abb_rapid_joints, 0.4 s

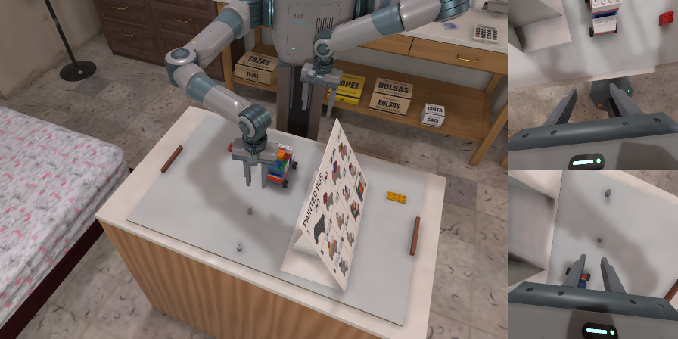R joints 90 31 -89 79 -90 91 59, 708 -201 992, -1 0 -100, -19 -98 0, 38. L joints 120 13 -113 130 -76 61 85, 394 12 1032, 1 0 -100, -38 -93 0, 80. Torso joints 735. Base. Camera 1431 -167 1876, -66 -4 -75, -3 100 -2
T_ROB_R: MoveAbsJ [90.1,30.6,-89.4,78.6,-89.8,90.7,58.9], vmax, fine, tool0;
T_ROB_R: g_MoveTo 37.7;
T_ROB_L: MoveAbsJ [120.1,12.9,-113.0,129.9,-75.6,60.5,85.0], vmax, fine, tool0;
T_ROB_L: g_MoveTo 80.4;
Set_torso [734.6];
Set_base [0.0,0.0,0.0];

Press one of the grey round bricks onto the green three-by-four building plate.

T_ROB_R: MoveAbsJ [85.7,28.0,-90.8,67.9,-93.0,86.0,44.1], vmax, fine, tool0;
T_ROB_L: MoveAbsJ [120.1,12.9,-113.0,129.9,-75.6,60.5,85.1], vmax, fine, tool0;
Set_base [0.0,0.1,0.0];
